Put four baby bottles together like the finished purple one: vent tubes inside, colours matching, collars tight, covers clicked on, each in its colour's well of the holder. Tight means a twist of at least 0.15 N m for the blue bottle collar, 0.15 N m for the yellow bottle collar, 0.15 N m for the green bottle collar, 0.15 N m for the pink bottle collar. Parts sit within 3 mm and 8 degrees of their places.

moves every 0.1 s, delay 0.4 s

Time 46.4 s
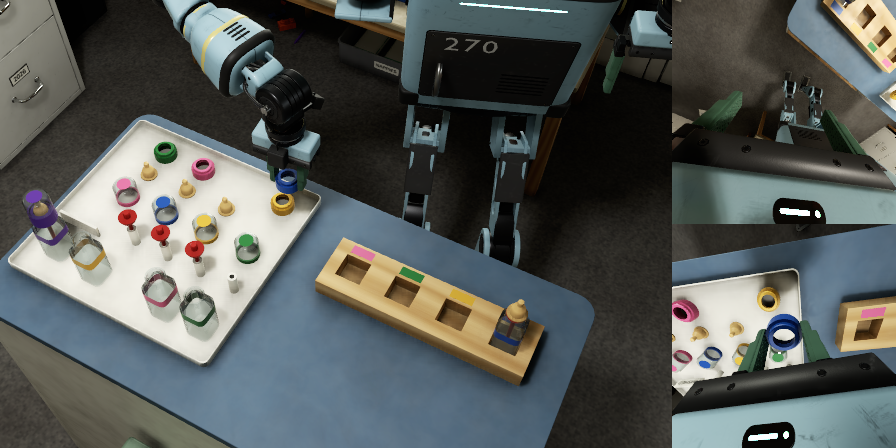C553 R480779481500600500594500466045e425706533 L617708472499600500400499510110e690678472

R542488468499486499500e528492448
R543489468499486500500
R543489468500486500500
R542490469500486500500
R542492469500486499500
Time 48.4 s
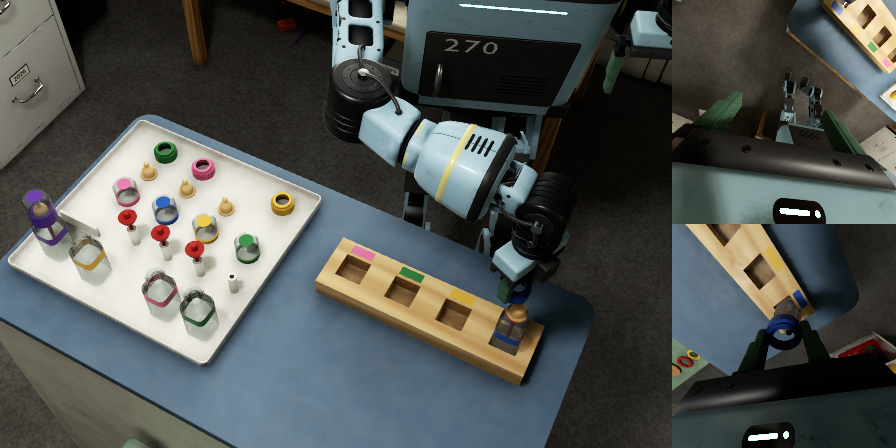C553 R573764416499600501576500565045e508702457 L617708472499600500400499510110e690678472

R499509500
R498518501
R498523501
R499521500
R499518500
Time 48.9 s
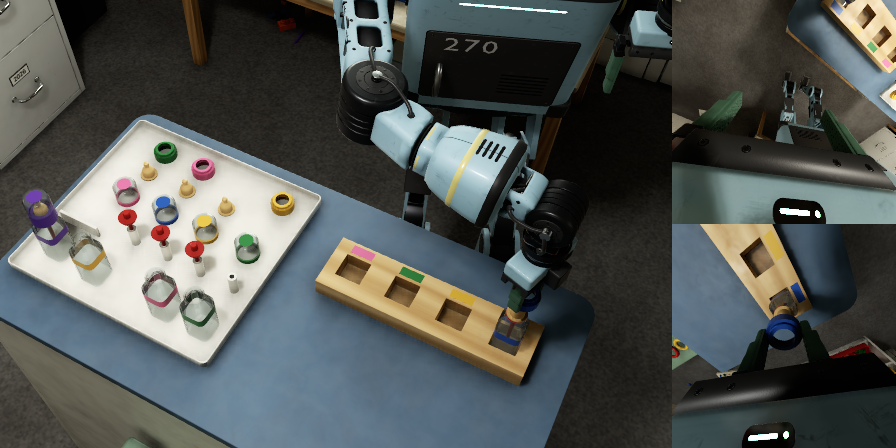C553 R575765414500600500571500571045e512703457 L617708472499600500400499510110e690678472

R500512500
R500510500
R500509501
R500510501
hold
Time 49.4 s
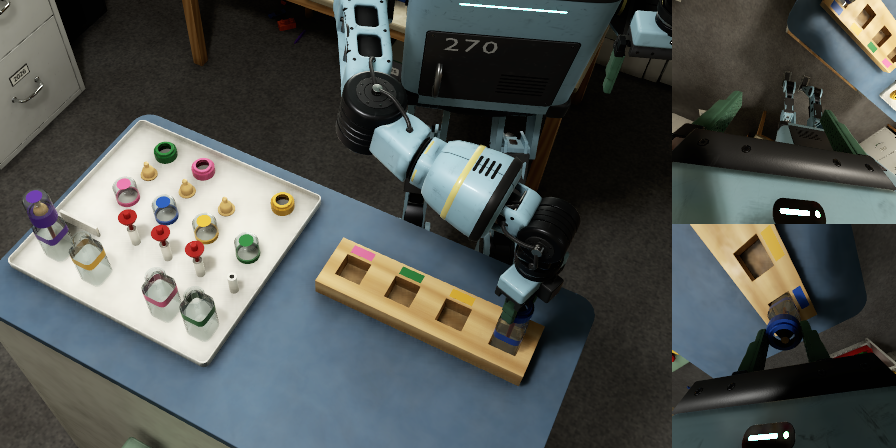C553 R574775414500600500571500570045e512709458 L617708472499600500400499510110e690678472

hold
R499509500
hold
R499503500
R499494500
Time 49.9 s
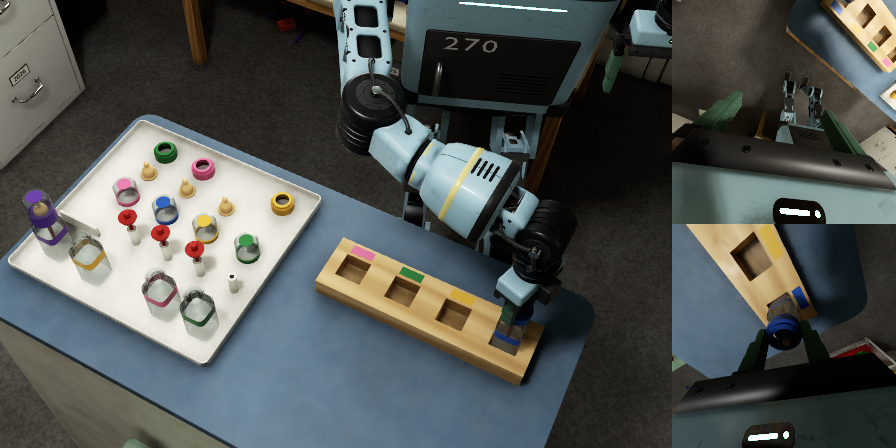C553 R575776414502600500571499570045e512710458 L617708472499600500400499510110e690678472

R500484500
R500476500e500483499
R500477501
R500479500
R500487500
hold
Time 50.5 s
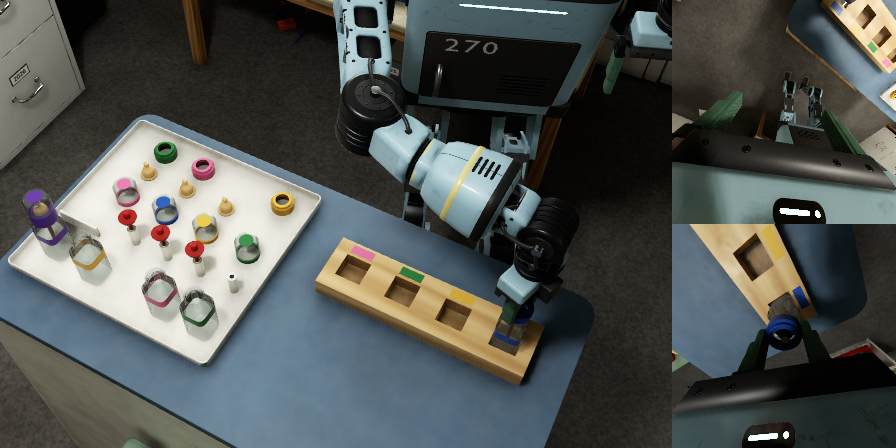C553 R574773414500600500571500570045e511708457 L617708472499600500400499509110e690678472

R500500500
hold
hold
R501507500
R501516500
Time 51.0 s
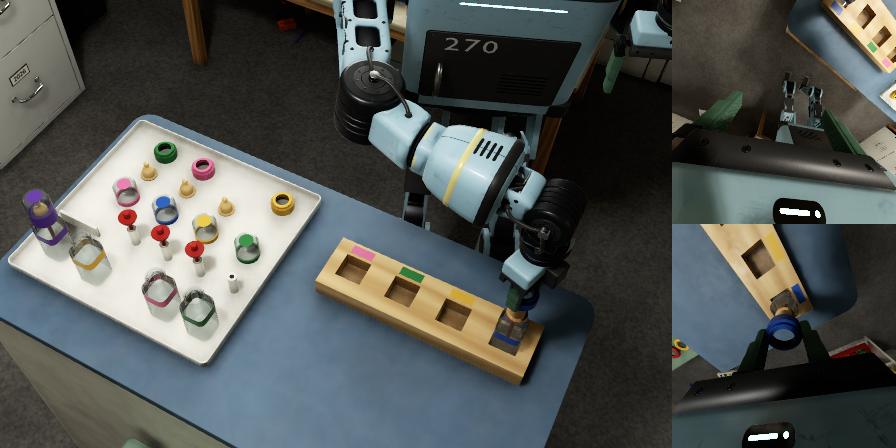C553 R574765414500600500571500570045e511703457 L617708472499600500400499510110e690678472

R500522500
R500522500
R500519500
R500513500
R500510501
R500509500
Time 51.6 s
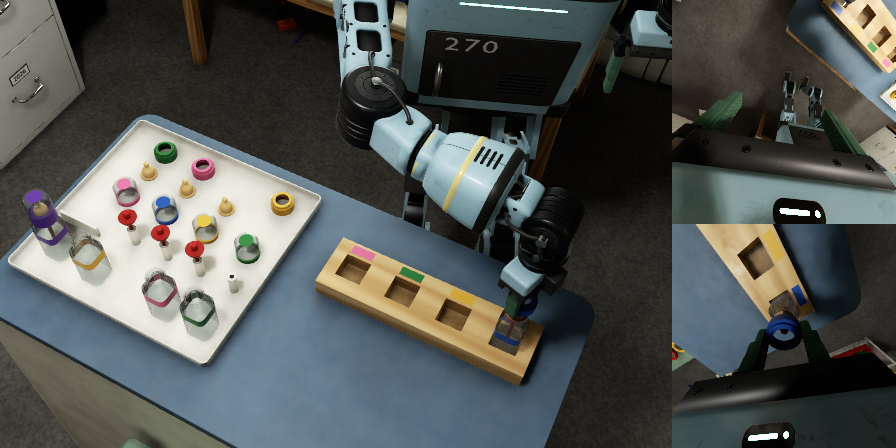C553 R575770414500600500571500571045e511706458 L617708472499600500400499510110e690678472

R500507500
hold
hold
R500501500501521500500e501498499
R500501500500543500500
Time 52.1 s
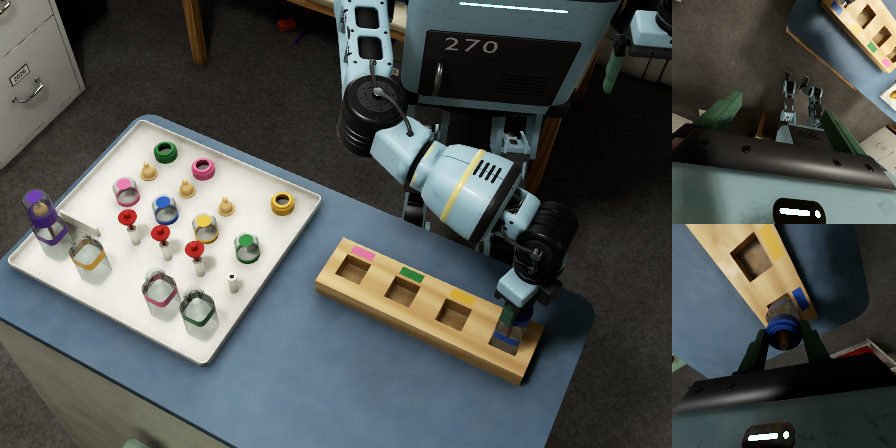C553 R575778414500600500571500570045e512710458 L617708472499600500400499510110e690678472

R501502501500551499500
R500501501500552499500e500500501
R501501500500552499500
R501501500500553499500
R501501500499552499500e499499499
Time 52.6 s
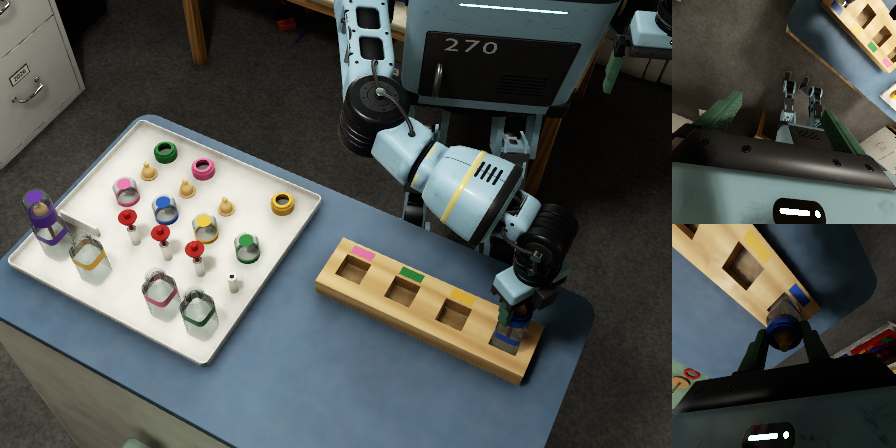C553 R575778414500600500589501545045e512710458 L617708472499600500400499510110e690678472

R501501500499552499500
R501501499499552499500
R501501499499552499500e500500499
R501501499499552499500
R501501499499552500500
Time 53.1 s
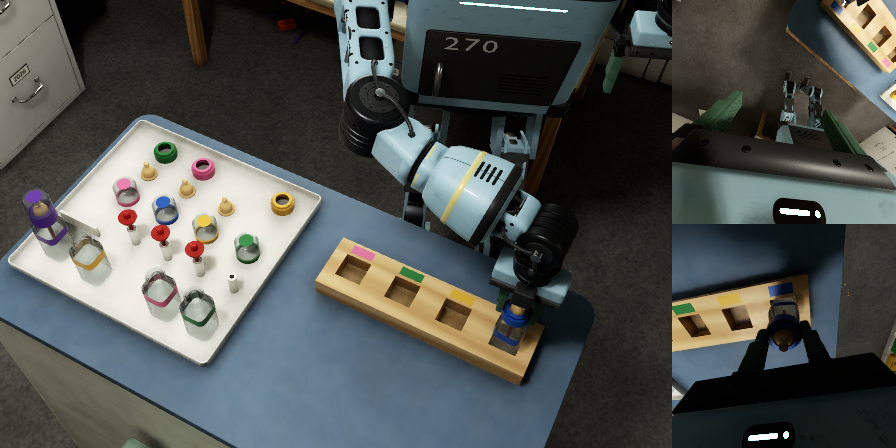C553 R574778415499600500587501451045e513710458 L617708472499600500400499510110e690678472

R501501499499551500500e499499500
R500501499499551500500
R500501499499552500500
R500501499499552500500e499499501
R500501499499552500500
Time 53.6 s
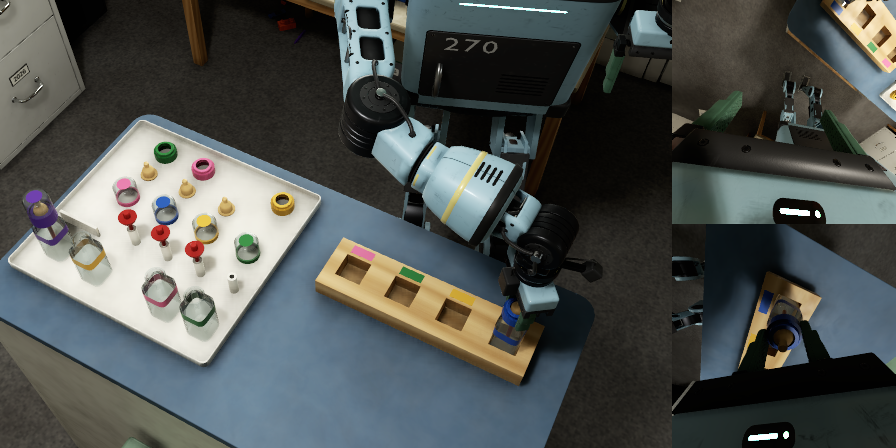C553 R575778415500600501506501400045e513711458 L617708472499600500400499510110e690678472

R500501499499552500500
R499501499499552500500e500498500
R499501500499552500500
R499501500499552501500
R499501500500552501500e501500499
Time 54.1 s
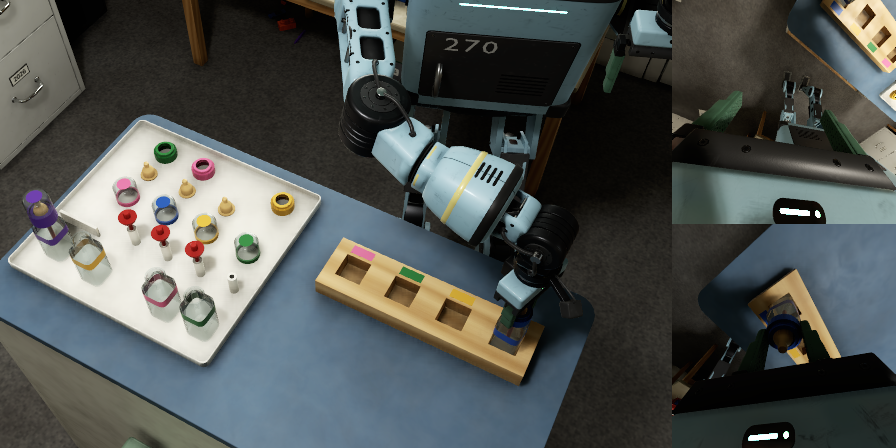C553 R575779415500600501421501439045e513710458 L617708472499600500400499510110e690678472

R499501500500552500500
R499501500500552500500
R500501500500552500500e503499500
R500501500501552500500
R500501501501552500500
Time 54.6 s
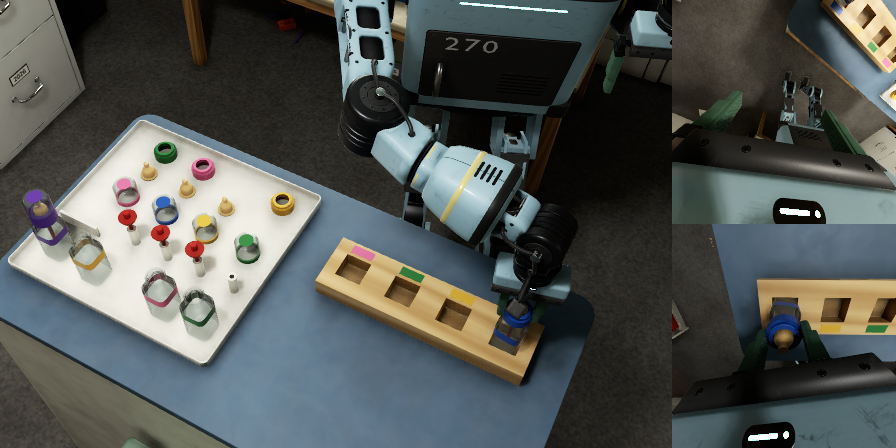C553 R575779414501600500403501523045e512710458 L617708472499600500400499510110e690678472

R500501501500549500500e501499499
R500500501500534500500
R500500501501519500500
R500500501501511500500
R500500501501510500500
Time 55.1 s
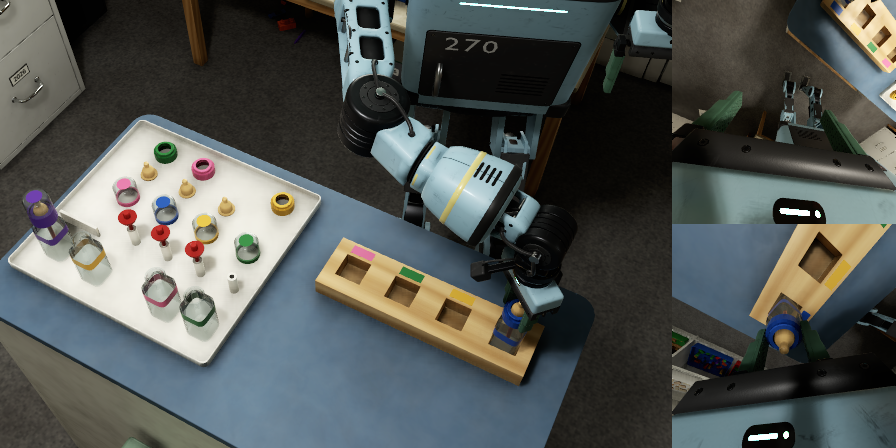C553 R575779414500600499475501597045e512710458 L617708472499600500400499510110e690678472

R500500501501510500500
R500500501501510500500
R501500501501510500500
R501500501501510500500
R503500503501509499500e506484499
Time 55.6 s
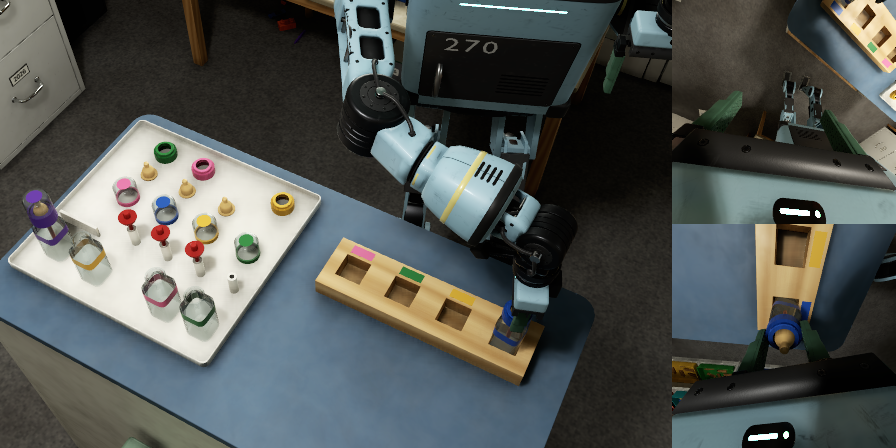C553 R575779414500600499515501599045e512710458 L617708472499600500400499510110e690678472

R502500502501509499510e512464499
R501500500501506500509e511470501
R499499499500503500500
R499499499
R498500499501498500500
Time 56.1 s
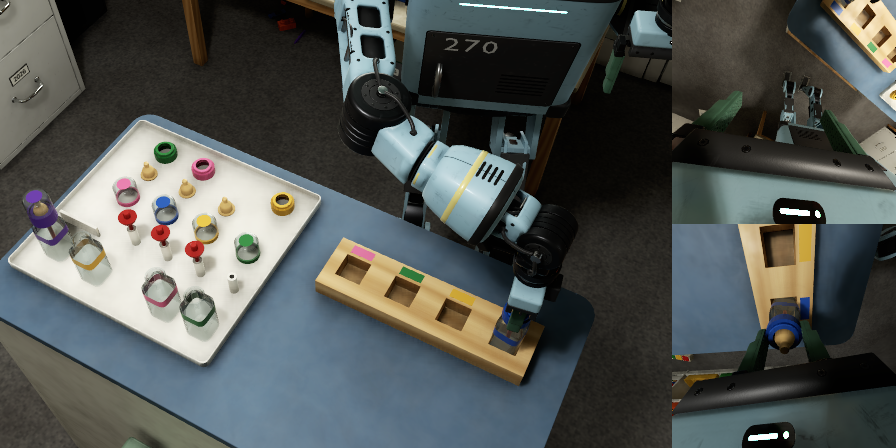C553 R575779414500600499534501594045e513707458 L617708472499600500400499510110e690678472

R499500500501479500500
R501500500500457500500
R500500500500447500500e499503499
R500500500500445500500
R500500500500445500500
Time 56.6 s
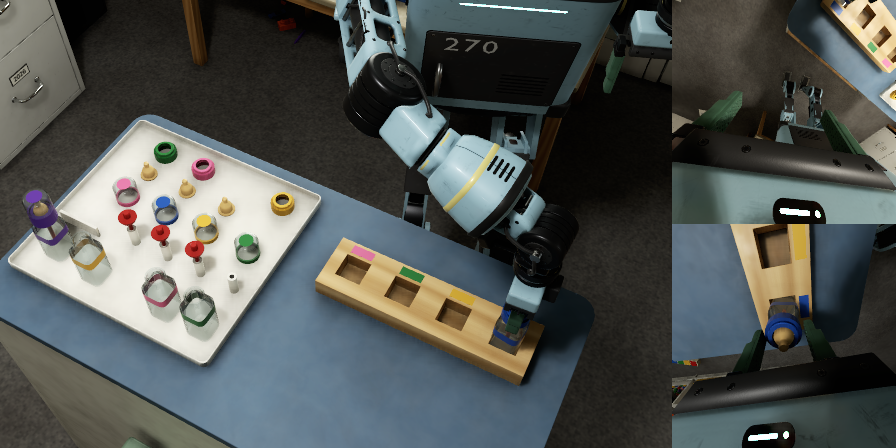C553 R574779414500600500538500592054e516700458 L617708472499600500400499510110e690678472

R500501500501445501500e500503501
R500500500500445501500
R500499500500445500500
R500500500501445500500e499503500
R499501500501445500500
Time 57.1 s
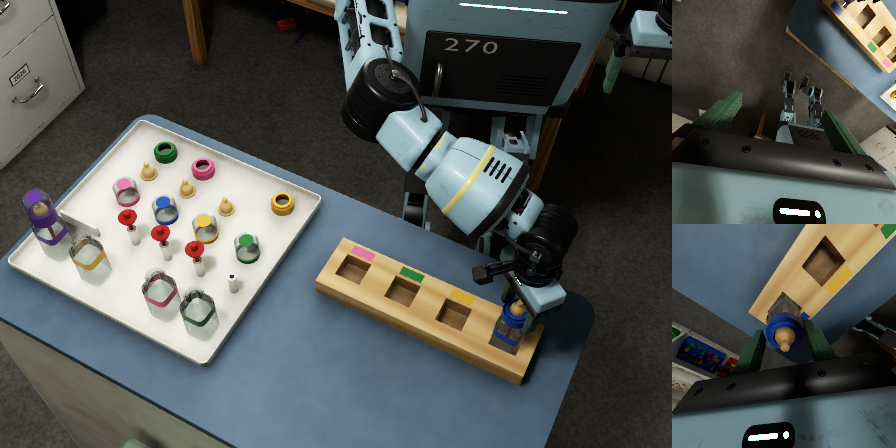C553 R575779414500600500458500591054e515702458 L617708472499600500400499510110e690678472

R500500500500445500500
R500500500500445500500e500502500
R500500500500445501500
R500500500500445501500
R500501500501445500500e499503500
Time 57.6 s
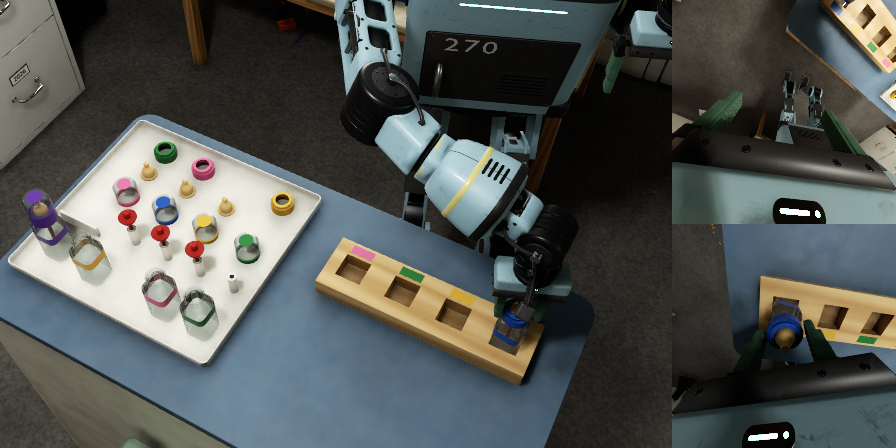C553 R575779414500600500400500498054e514704457 L617708472499600500400499510110e690678472

R500500499500446500500
R500500500500446500500
R500500501500445500500e500501500
R500500500500444500500
R500500500500447500500
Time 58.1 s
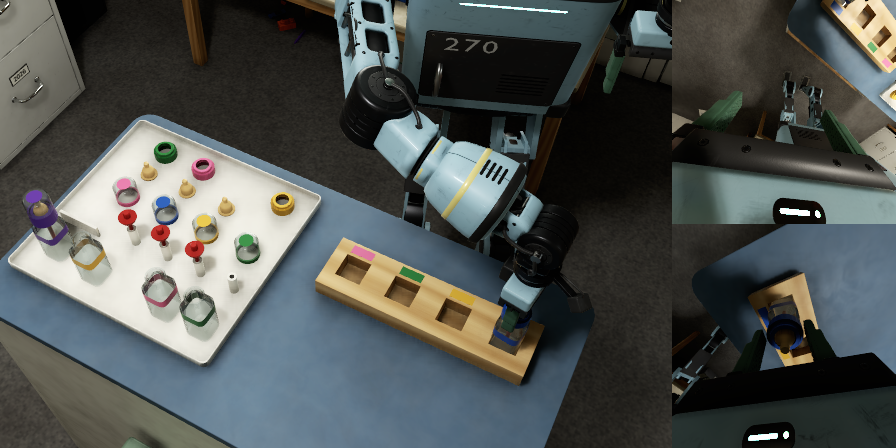C553 R575779415500600500443500418054e514705458 L617708472499600500400499510110e690678472

R500501500500466501500
R500500500500487501500
hold
R500500500500501500484
hold
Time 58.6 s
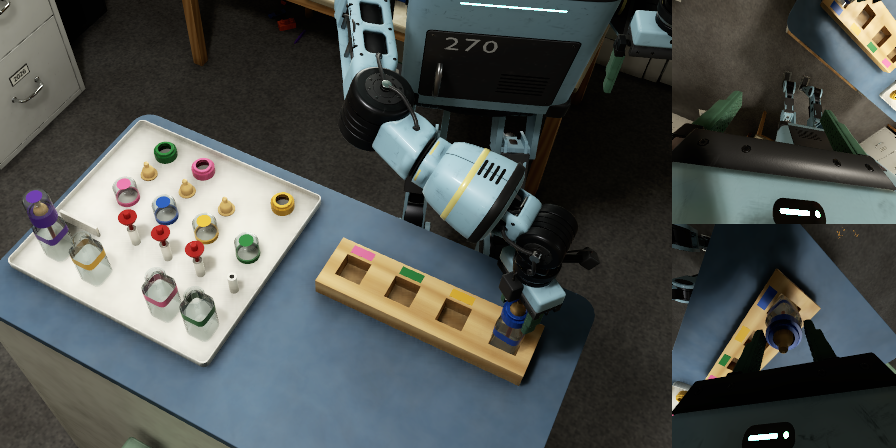C553 R575779414500600500550500413054e513707458 L617708472499600500400499510110e690678472

hold
hold
R500500500500502500500
R500500500500521500500e500496500
R500500500500542499490
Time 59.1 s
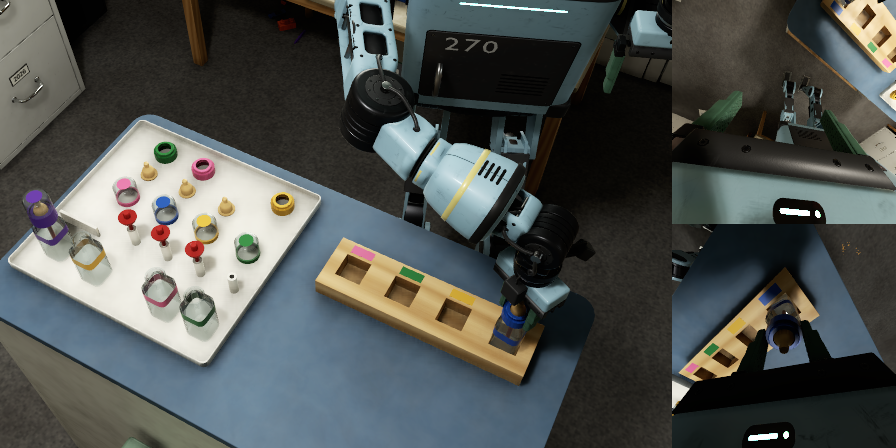C553 R575779414500600500559500419046e513707458 L617708472499600500400499510110e690678472

R500500500500553499500
R500500500500555500500e501497500
R500500500500555500500
R500500500499555500500e501496500
R500500500499555500500
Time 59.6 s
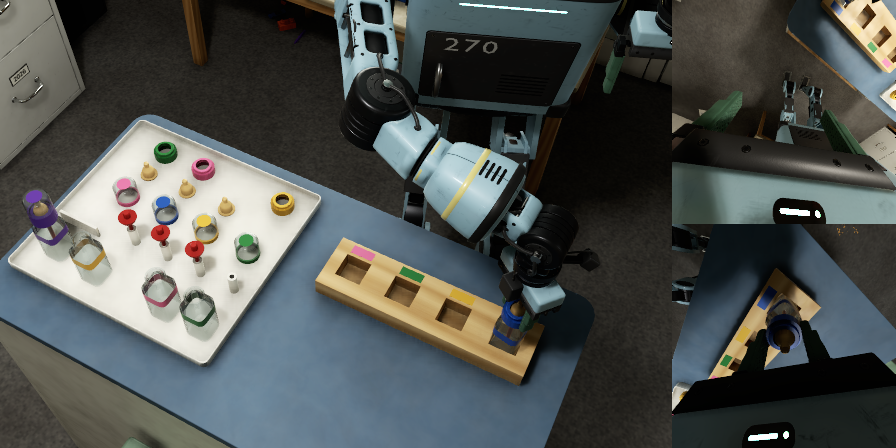C553 R575779414500600500530500405045e513706458 L617708472499600500400499510110e690678472

R500500500500555499500e501497500
R500500500499555499500
R501500500499555500500
R501500500499555500500e501497500
R500500500499555500500
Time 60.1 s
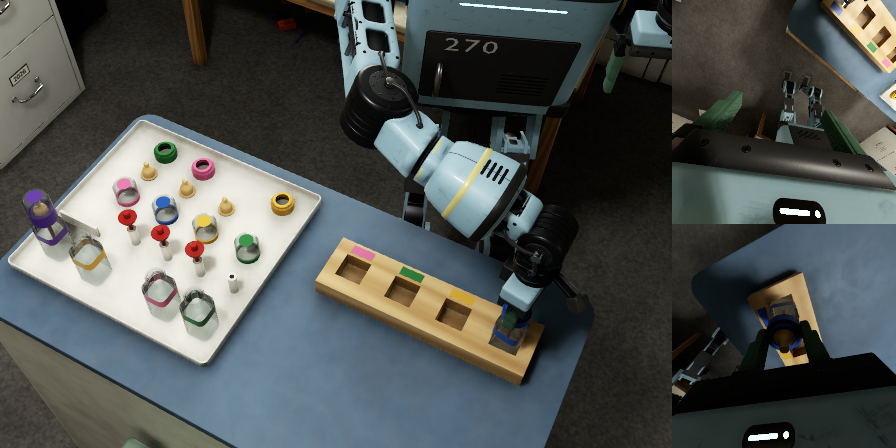C553 R575779414500600500433500426045e514705458 L617708472499600500400499510110e690678472

R500500500499555499500e501494499
R500500500499555499500
R501500500499555500500
R501500499499555500500e502496500
R501500499499555500500
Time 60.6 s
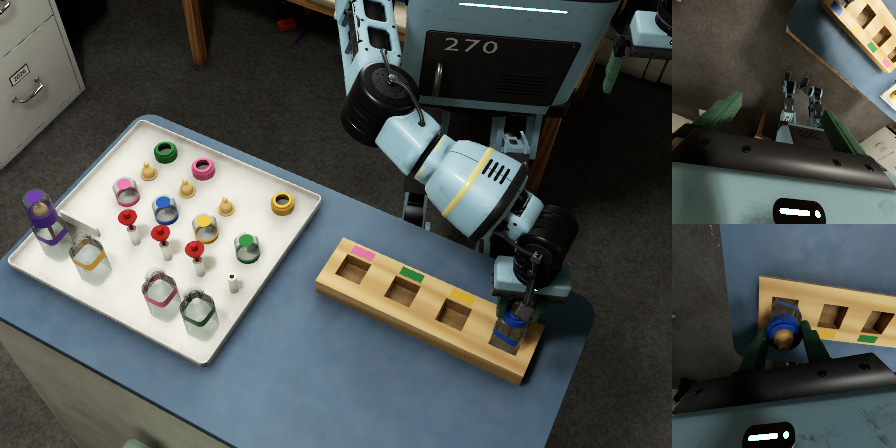C553 R575779414500600500402500520045e514704458 L617708472499600500400499510110e690678472

R501500499499553500500
R501500499499534500500e501496501
R501500499499512500500
hold
hold
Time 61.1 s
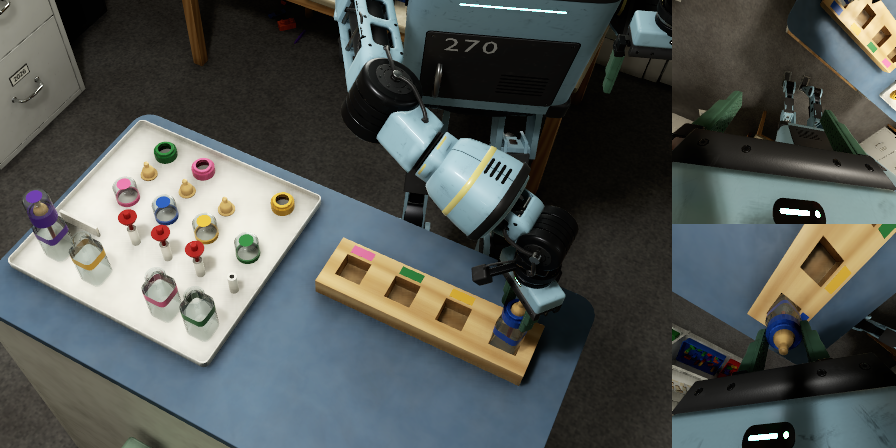C553 R574779415500600500469499595045e515702458 L617708472499600500400499510110e690678472

R500500499499500500510
R500500499499500500509
R500500500500497500500
R500500500500479500500
R500500500500458500500
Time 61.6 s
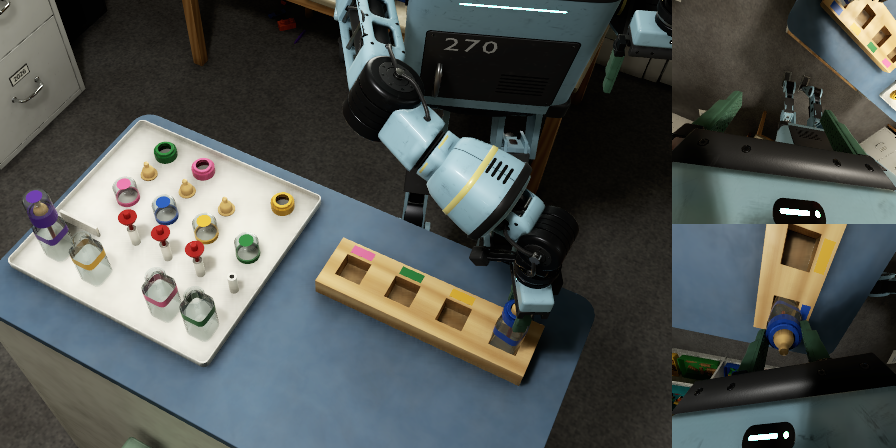C553 R574779415500600501499499600045e516701458 L617708472499600500400499510110e690678472

R500500500500447500500e498502500
R500500500500445500500
R500500500500445500500
R500501500501445500500e499503500
R499500500501446501500
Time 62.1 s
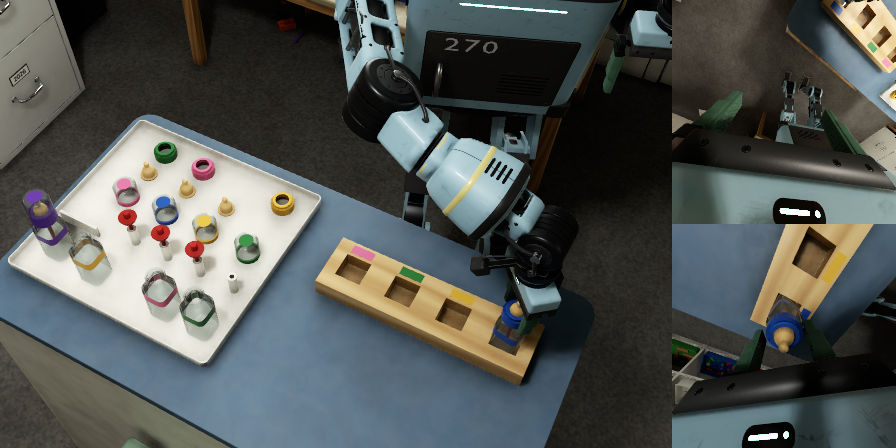C553 R575779414500600500468500595054e515702458 L617708472499600500400499510110e690678472

R500499500500445501500
R500500500500445500500e499502501
R500501500500445500500
R500500500500445500500
R500501500501446500500e499503500
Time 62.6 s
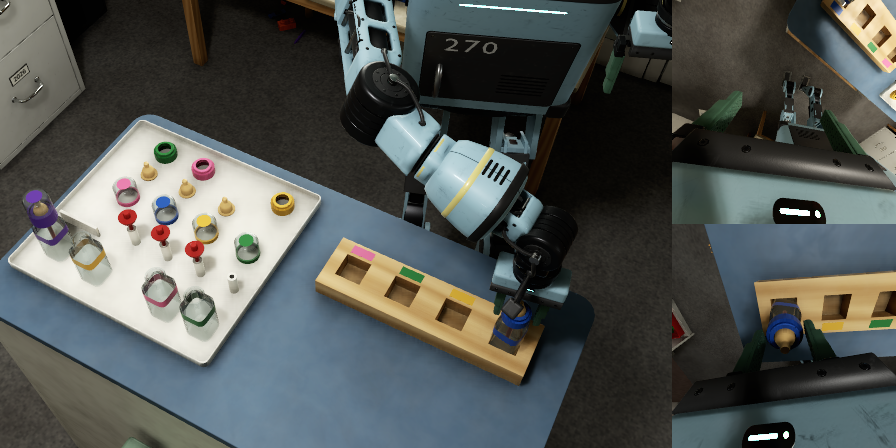C553 R575779414500600500405500530054e515704457 L617708472499600500400499510110e690678472

R499500499500446501500
R500500500500445501500
R500500501501445500500e500501500
R500500500500445500500
R500500500500445500500
